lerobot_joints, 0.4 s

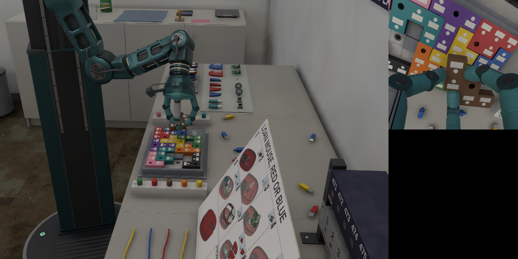R joints -72 16 100 -43 -110 -105, 267 338 91, 1 2 -100, -93 36 0, 28, tips 0 -19 152, 21 12 152, -19 11 153. Torso joints 724. Base. Camera 1399 95 687, -85 22 -47, 24 97 0
{"j1.pos": -71.6, "j2.pos": 16.0, "j3.pos": 99.6, "j4.pos": -43.2, "j5.pos": -110.3, "j6.pos": -104.5, "grip.pos": 19, "thumb_x.pos": 0.0, "thumb_y.pos": -19.4, "thumb_z.pos": 152.0, "index_x.pos": 21.4, "index_y.pos": 12.4, "index_z.pos": 152.1, "middle_x.pos": -19.1, "middle_y.pos": 11.0, "middle_z.pos": 152.5, "t1.pos": 724.5, "forward.pos": 0.0, "left.pos": 0.0, "turn_left.pos": 0.0}

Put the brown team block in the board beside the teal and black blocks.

{"j1.pos": -69.0, "j2.pos": 16.7, "j3.pos": 98.2, "j4.pos": -43.0, "j5.pos": -109.7, "j6.pos": -104.1, "grip.pos": 8, "thumb_x.pos": 0.0, "thumb_y.pos": -13.3, "thumb_z.pos": 149.7, "index_x.pos": 8.4, "index_y.pos": 7.4, "index_z.pos": 146.3, "middle_x.pos": -6.1, "middle_y.pos": 7.0, "middle_z.pos": 146.7, "t1.pos": 724.5, "forward.pos": -0.1, "left.pos": 0.0, "turn_left.pos": 0.0}
